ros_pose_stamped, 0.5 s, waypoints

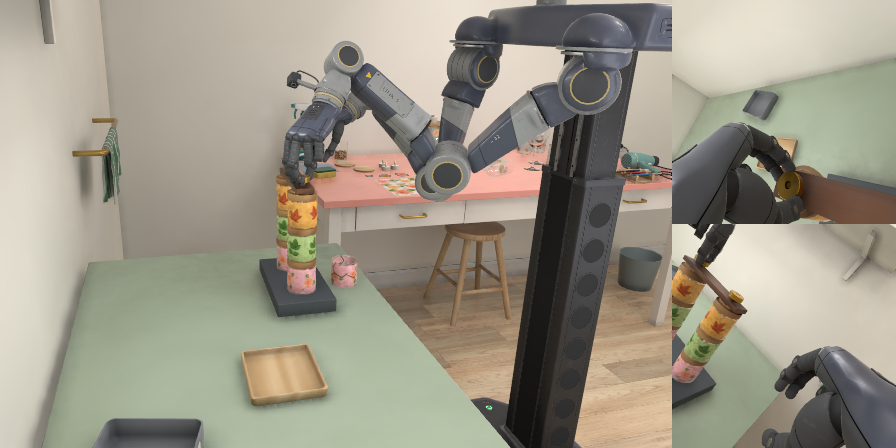R 464 -270 1045, 39 18 -90, 83 36 43, 40, tips 15 19 124, 24 74 125, 6 74 125, -10 40 66, -22 39 59. L 580 55 1073, -1 0 -100, -75 -66 1, 22, tips 15 -28 124, 24 -66 125, 6 -64 125, -10 -40 64, -21 -39 58. Base. Camera 838 1118 1344, -28 -91 -32, -96 28 3
right_pose: {position: {x: 0.4644, y: -0.2699, z: 1.0452}, orientation: {x: 0.533, y: 0.817, z: 0.187, w: 0.120}}
right_gripper: {position: 0.0401}
right_thumb: {thumb_x: 0.0150, thumb_y: 0.0191, thumb_z: 0.1244}
right_index: {index_x: 0.0239, index_y: 0.0741, index_z: 0.1250}
right_middle: {middle_x: 0.0064, middle_y: 0.0743, middle_z: 0.1251}
right_ring: {ring_x: -0.0100, ring_y: 0.0404, ring_z: 0.0660}
right_little: {little_x: -0.0216, little_y: 0.0392, little_z: 0.0594}
left_pose: {position: {x: 0.5801, y: 0.0554, z: 1.0729}, orientation: {x: 0.910, y: -0.414, z: -0.003, w: 0.003}}
left_gripper: {position: 0.0222}
left_thumb: {thumb_x: 0.0152, thumb_y: -0.0278, thumb_z: 0.1240}
left_index: {index_x: 0.0236, index_y: -0.0656, index_z: 0.1253}
left_middle: {middle_x: 0.0063, middle_y: -0.0644, middle_z: 0.1251}
left_ring: {ring_x: -0.0095, ring_y: -0.0403, ring_z: 0.0640}
left_little: {little_x: -0.0211, little_y: -0.0392, little_z: 0.0577}
base: {forward: 0.0000, left: 0.0000, turn_left: 0.000}

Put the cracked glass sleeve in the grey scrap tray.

right_pose: {position: {x: 0.4647, y: -0.2689, z: 1.0454}, orientation: {x: 0.533, y: 0.817, z: 0.186, w: 0.120}}
right_gripper: {position: 0.0405}
right_thumb: {thumb_x: 0.0147, thumb_y: 0.0190, thumb_z: 0.1245}
right_middle: {middle_x: 0.0063, middle_y: 0.0740, middle_z: 0.1250}
right_ring: {ring_x: -0.0100, ring_y: 0.0404, ring_z: 0.0661}
right_little: {little_x: -0.0214, little_y: 0.0390, little_z: 0.0595}
left_pose: {position: {x: 0.5801, y: 0.0569, z: 1.0728}, orientation: {x: 0.564, y: -0.826, z: 0.000, w: 0.000}}
left_gripper: {position: 0.0066}
left_thumb: {thumb_x: 0.0147, thumb_y: -0.0392, thumb_z: 0.1208}
left_index: {index_x: 0.0226, index_y: -0.0582, index_z: 0.1235}
left_middle: {middle_x: 0.0059, middle_y: -0.0583, middle_z: 0.1232}
left_ring: {ring_x: -0.0094, ring_y: -0.0402, ring_z: 0.0594}
left_little: {little_x: -0.0205, little_y: -0.0392, little_z: 0.0542}
base: {forward: 0.0000, left: 0.0000, turn_left: -0.001}
